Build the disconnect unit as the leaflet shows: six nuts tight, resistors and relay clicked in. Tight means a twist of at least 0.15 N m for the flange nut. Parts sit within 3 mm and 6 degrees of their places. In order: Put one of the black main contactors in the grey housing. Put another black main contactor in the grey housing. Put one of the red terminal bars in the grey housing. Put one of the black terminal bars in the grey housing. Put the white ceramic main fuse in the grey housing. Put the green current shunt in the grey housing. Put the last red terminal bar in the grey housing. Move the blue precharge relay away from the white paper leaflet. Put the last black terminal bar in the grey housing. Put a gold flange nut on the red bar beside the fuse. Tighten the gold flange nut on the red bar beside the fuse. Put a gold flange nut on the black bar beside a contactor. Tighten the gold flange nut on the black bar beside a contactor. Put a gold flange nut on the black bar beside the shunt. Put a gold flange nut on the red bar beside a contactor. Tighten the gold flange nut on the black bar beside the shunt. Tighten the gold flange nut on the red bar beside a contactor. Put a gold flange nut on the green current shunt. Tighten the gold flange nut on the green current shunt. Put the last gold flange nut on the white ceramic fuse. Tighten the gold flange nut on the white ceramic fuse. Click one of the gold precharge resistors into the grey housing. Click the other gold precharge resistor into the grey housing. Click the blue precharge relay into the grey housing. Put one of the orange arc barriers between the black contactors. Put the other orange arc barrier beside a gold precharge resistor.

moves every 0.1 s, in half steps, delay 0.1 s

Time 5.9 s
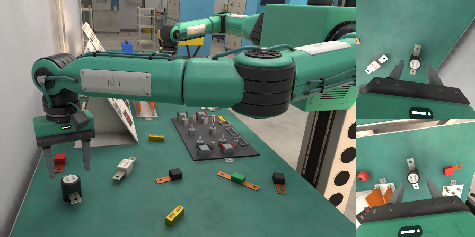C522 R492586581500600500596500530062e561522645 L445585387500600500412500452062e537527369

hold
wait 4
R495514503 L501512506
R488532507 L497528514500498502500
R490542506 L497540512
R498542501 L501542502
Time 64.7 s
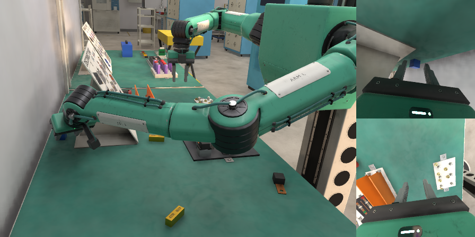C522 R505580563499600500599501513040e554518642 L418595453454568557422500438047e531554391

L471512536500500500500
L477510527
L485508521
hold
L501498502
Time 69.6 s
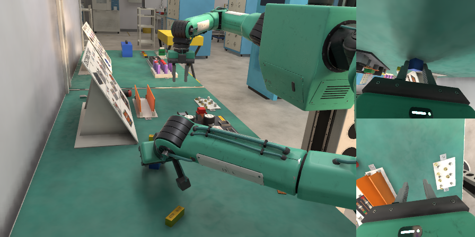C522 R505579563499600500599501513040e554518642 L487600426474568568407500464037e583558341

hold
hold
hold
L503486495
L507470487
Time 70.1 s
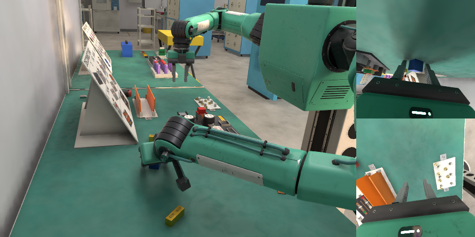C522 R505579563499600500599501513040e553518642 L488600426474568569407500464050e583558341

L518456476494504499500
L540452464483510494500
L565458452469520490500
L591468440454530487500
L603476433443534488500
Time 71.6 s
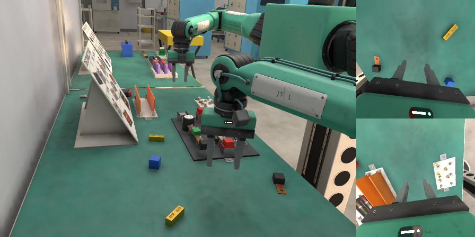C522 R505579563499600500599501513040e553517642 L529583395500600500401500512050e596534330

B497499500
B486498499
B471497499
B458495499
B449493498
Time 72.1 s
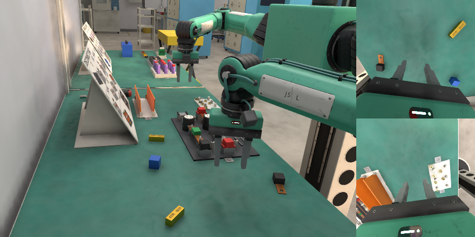C522 R512580566500600500599500513040e560518645 L536584398500600500401500512050e602534332

B443493498
B442493498
B446493498
B454494498
B466496499
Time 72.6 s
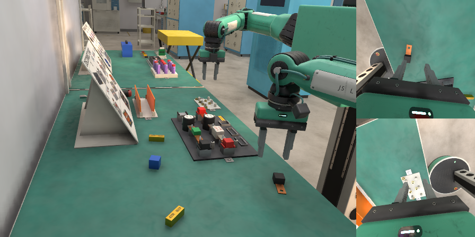C522 R541579578499600500599501512040e588518655 L564583410500600500401500513050e628534343

B480497500
hold
hold
hold
hold
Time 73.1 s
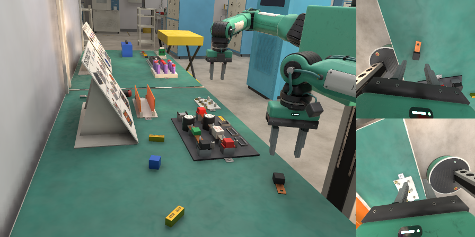C522 R547580580500600500599500512040e597517659 L570583412500600500401500513050e636534347

hold
L504496501
hold
hold
hold
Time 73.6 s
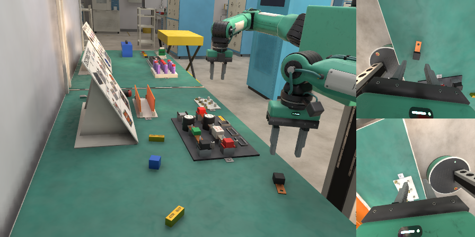C522 R547579580499600500599501512040e597517659 L570583412500600500401500513050e637534346

hold
R495502486500498500478 L502510500500500500496
R485506468500496500500 L500522500
R469514441500494500500 L500538498
R457520422500492500500 L500546498
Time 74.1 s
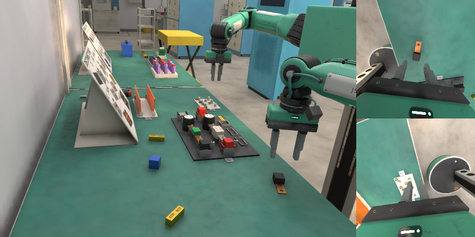C522 R545581575500600500599500514018e592515657 L570586412500600500401500513046e636534347

R454524415500490500500 L500538500
R457528420498490501500e405470431 L502522500498500500500
R465534432498492501500 L504510501
R474538447498494501500
R485536468
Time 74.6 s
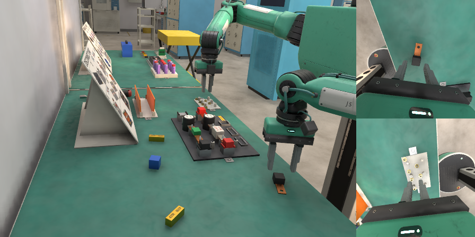C522 R533589555500600500598500522018e567507640 L570594412501600499401501513046e636538347

R494528488
R500514498
hold
hold
hold
hold
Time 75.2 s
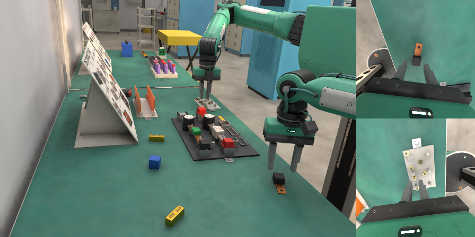C522 R532594552499600499597501523018e562508635 L570594412501600499401501512046e636538347

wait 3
R498506501502490500500 L500510500
R495514503502484500500 L498522500502498500500
R498522501502488500500 L498532500
R500522500 L500532498
R502520500 L502520500
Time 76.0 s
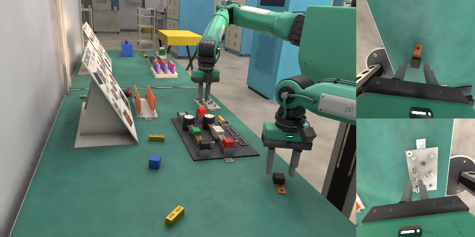C522 R531597552499600500595501530018e561509635 L569598412501600500401501512046e637539347

R502518500 L502506500
R502510500
hold
hold
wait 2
R501498502
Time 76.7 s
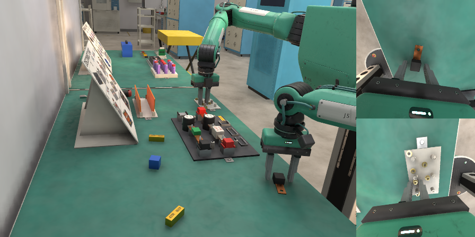C522 R531601552499600500595501531018e559511634 L569601412500600500401500512046e637540347

hold
hold
hold
R502498500500500500482 L502498500500500500460
L502498500500500500460
L502498500500500502460
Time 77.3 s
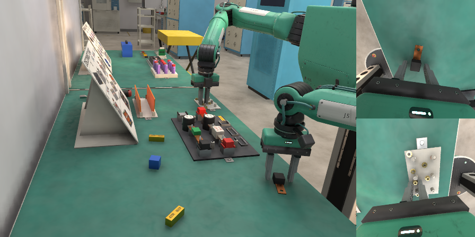C522 R531601552499600500595501531010e560511634 L569601412501600500401500512045e637540347

L502498500500500502474
hold
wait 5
L501500502
hold
hold
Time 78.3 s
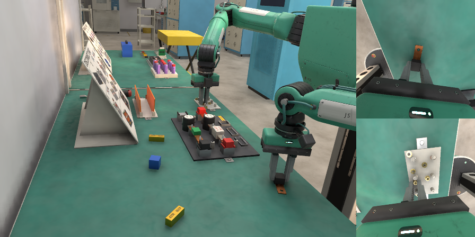C522 R531601552499600500595501531010e560511634 L569601412500600500401500512025e637540347

hold
L500480502
L496458507
L480444532500498500500
L464444559500494500500
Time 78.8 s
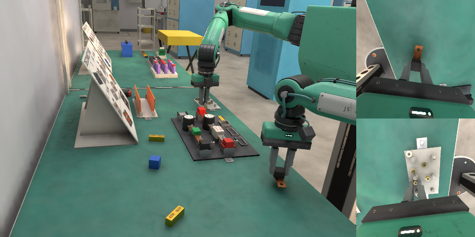C522 R531601552499600500595501531010e560511634 L568595413500600500401500511025e636539347

R500500502 L448456582500490500500e391506542
L439472595500490500500e383508553
L435482604500490500500e378512566
L437486604500488500500e387512572
L434488606500488502500
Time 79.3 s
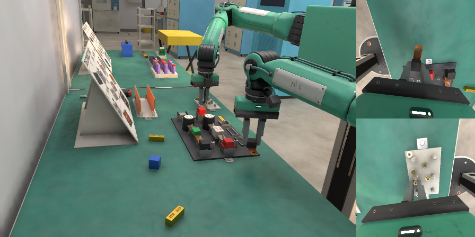C522 R531601552499600500595501531010e560511634 L553587437501600500400501503025e609541359

L434488606500490502500
L434488608501490502500
L434486606501488502500
L434486606501488502500
L434488606500488500500
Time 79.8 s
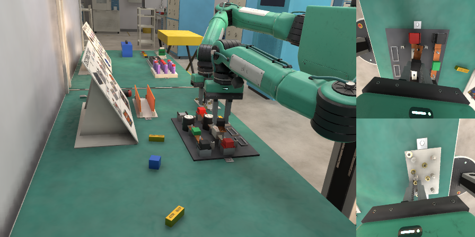C522 R531601552499600500595501531010e560511634 L535584466500600500400500492025e583543383

L433488603500488500500e436484608
L433488603501490502500
L435490602501490504500
L438494596501490502500
L443504583501490502500
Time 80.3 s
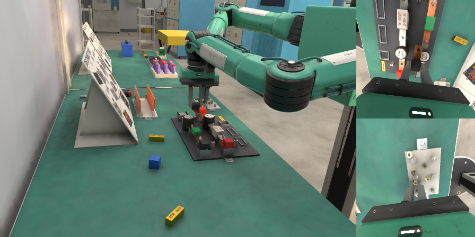C522 R531601553499600500595501531010e560511634 L517581494501600500402501482025e566539412

L453514571501492502500
L471524545
L488526518501498502500
L498518501
hold
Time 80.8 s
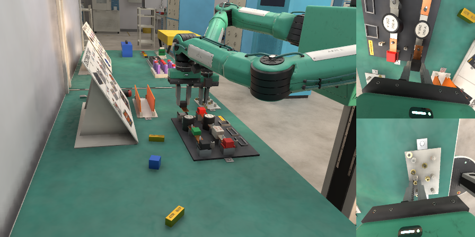C522 R531601553499600500595501530010e560511634 L508586508500600500403500477025e562540431

hold
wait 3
L501498496
hold
L503498497
hold
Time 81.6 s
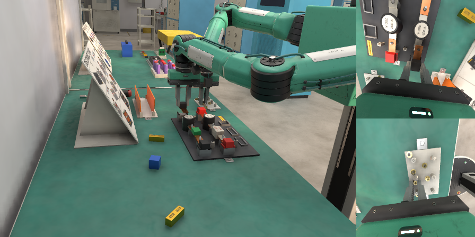C522 R531601553499600500595501531010e560511634 L508587507500600501403500477025e562540431

hold
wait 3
L504502499
L504506501498500500500
L504516501
L504522501
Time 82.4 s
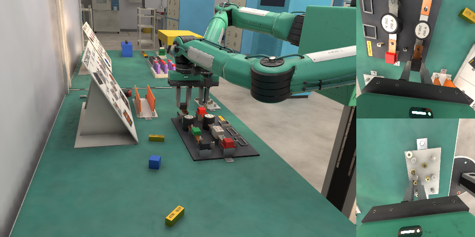C522 R531601553499600500595501530010e560511634 L508588508500600500403500477025e562541431

L502524499
L502518499e501504502
L502508499
L502500499
hold
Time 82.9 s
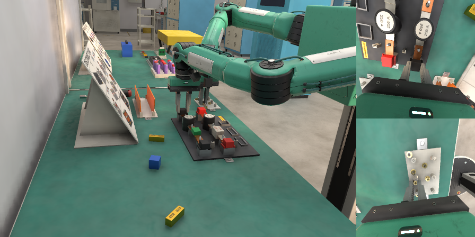C522 R531601553499600500595501530010e560511634 L508593508500600500403500477025e563542432

hold
L502500499500500500513
hold
hold
hold
L502486499
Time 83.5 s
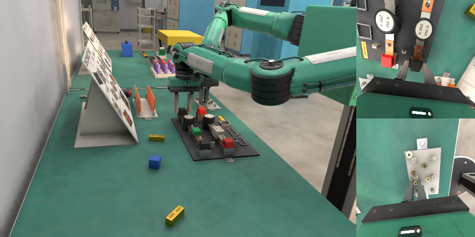C522 R531601553499600500595501531010e560511634 L508593508500600500403500477038e563543432

L502466499
L518452486500492500500
L546450461500476500500
R502488499 L570458438500460500500
R503470497 L586474424500450500500e525510403
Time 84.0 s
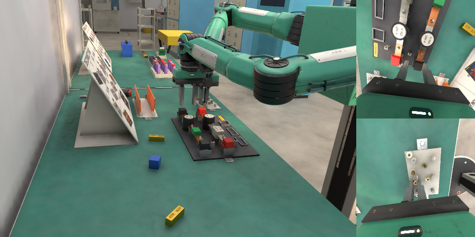C522 R531601553499600500595501531010e560511634 L514584503500600500406500465038e563540426

R503454478500498500500e493478488 L595488418500446500500
R507448446e470470462 L600494415500444500500e540498392
R510456414500496500500e448470434 L600494415500444498500e543490397
R511470394500494500500e436478413 L598494414500442498500e550498403
R511480383500494500500e434482398 L600496415500442498500e557500407
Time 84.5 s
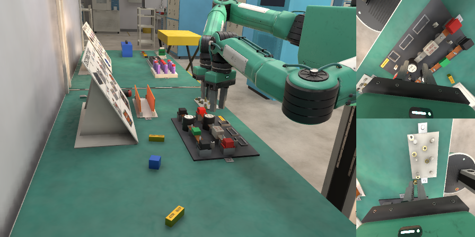C522 R532590540499600500594501533010e555505627 L539581481499600500435499424038e572541398

R512484380500494500500e437486391 L602496415500442498500e564480404
R512486378498494500500e445490386 L603494413500442498500e571480406
R512488378498494500500e453494384 L602494415501444496500e580492412
R513486376500494502500e459496384 L597494418501446496500
R512486378500494502500e468498382 L590496424499450498500
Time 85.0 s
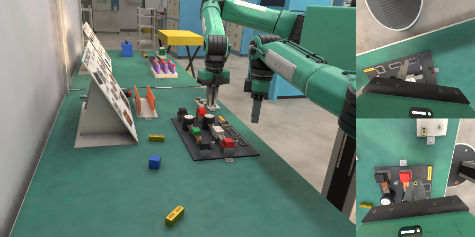C522 R535586507500600501592500538010e539501598 L565580458499600500481500402038e591538373

R512488378498494500500e476500381 L574496439499458498500
R512488380498494500500 L550496460500470498500
R511490383500494502500 L527498480500484498500
R510492387500494502500
R510500396498494500500
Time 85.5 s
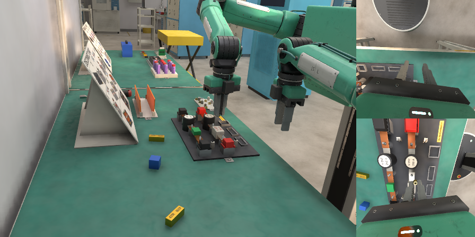C522 R538584474499600501590500543010e534501566 L579579446500600500509500400038e607537359

R509510410498494500500
R507520436 L501498502
R504526464
R500522490
hold
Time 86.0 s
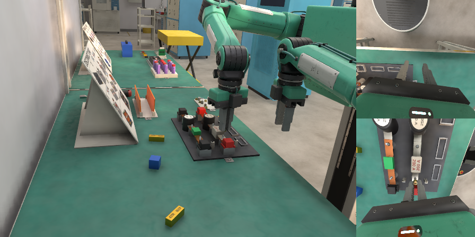C522 R540588455500600501589500546010e535506545 L579579446501600500509500400038e607537359

hold
hold
hold
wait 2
L501498504
L501500506
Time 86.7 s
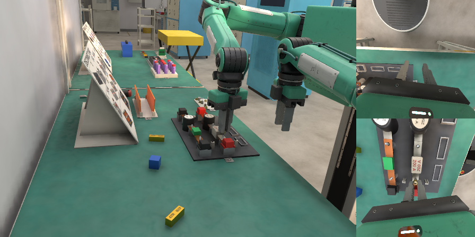C522 R540589456500600500589500546010e534507545 L579579446501600500509500400038e607537359

hold
L501498502
hold
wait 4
R503504503498498501500
R504508501
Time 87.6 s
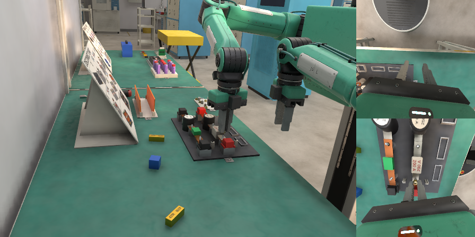C522 R539589456500600500589500546010e534507545 L579579447501600500509500400038e607537359

R502506500e501500496
hold
hold
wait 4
R501498502500502500500
hold
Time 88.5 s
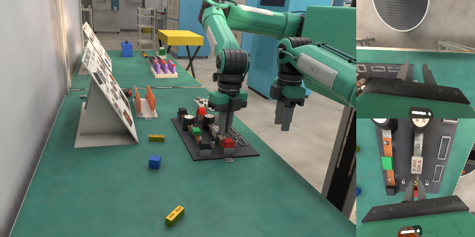C522 R540590455499600499588501547010e535507545 L579579447501600500509500400038e607537359

R502504500
R502512500
R501514502
R501512502
hold
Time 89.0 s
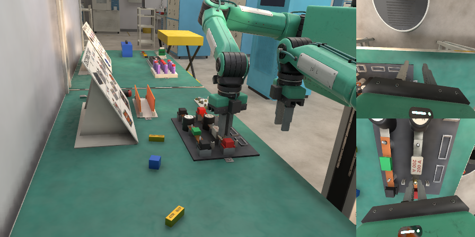C522 R540592455499600499589501546010e534508544 L579579447501600500509500400038e607537359

hold
hold
R501506502500500500510 L501498502500500500480
R501506502500500500508
hold
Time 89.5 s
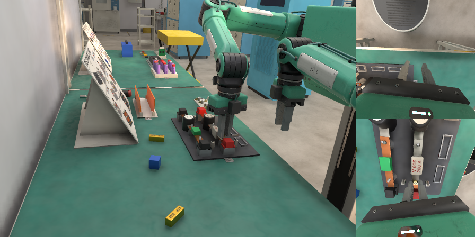C522 R540593455499600499589501546020e534508544 L579579447501600500509500400023e607537359

R501498502
R503492503
R501476504
R500460510500496500500
R500454543500480500500
